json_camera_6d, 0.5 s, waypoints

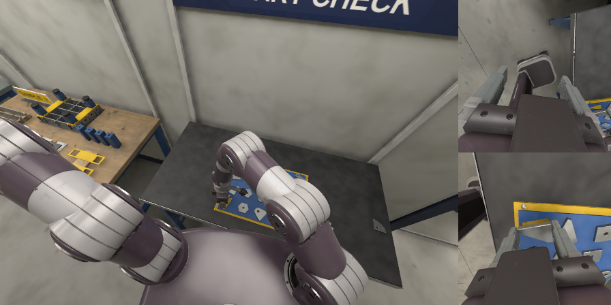R -28 223 860, -1 59 80, 5 -80 59, 59. L -426 243 678, 0 60 80, 65 -61 46, 94. Base. Camera 885, 0 -60 -80
{"right": {"position": [-0.028, 0.223, 0.860], "rotation": [-0.999, -0.048, 0.025, 0.053, -0.803, 0.593], "gripper": 0.059}, "left": {"position": [-0.426, 0.243, 0.678], "rotation": [-0.763, -0.520, 0.385, 0.647, -0.609, 0.459], "gripper": 0.094}, "base": [0.000, 0.000, 0.000]}

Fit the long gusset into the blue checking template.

{"right": {"position": [-0.018, 0.238, 0.880], "rotation": [-0.999, -0.047, 0.026, 0.053, -0.803, 0.593], "gripper": 0.050}, "left": {"position": [-0.427, 0.243, 0.679], "rotation": [-0.763, -0.520, 0.384, 0.646, -0.610, 0.458], "gripper": 0.094}, "base": [0.000, 0.000, 0.000]}
